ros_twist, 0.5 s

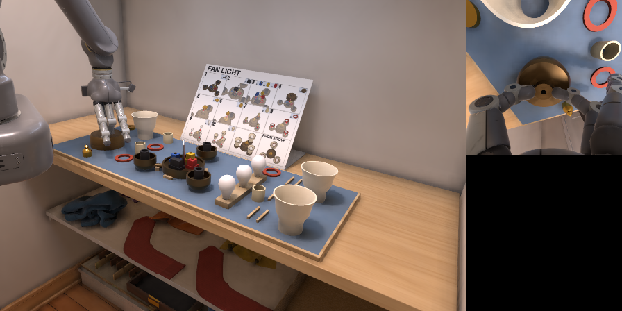R 408 457 61, 0 0 -100, -6 -100 0, 28, tips 0 -28 157, 30 119 162, 0 23 159, -30 119 162. Base. Camera 77 -646 440, 57 73 -38, 80 -60 6

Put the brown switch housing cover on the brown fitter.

twist: {linear: {x: 0.016, y: -0.037, z: 0.062}, angular: {x: 0.00, y: 0.00, z: 0.11}}
gripper: {position: 0.009}
thumb: {thumb_x: 0.000, thumb_y: 0.007, thumb_z: -0.001}
index: {index_x: 0.000, index_y: -0.025, index_z: 0.017}
middle: {middle_x: 0.000, middle_y: -0.003, middle_z: 0.000}
ring: {ring_x: 0.000, ring_y: -0.022, ring_z: 0.014}
cmd_vel: {linear: {x: 0.000, y: 0.000}, angular: {z: 0.000}}
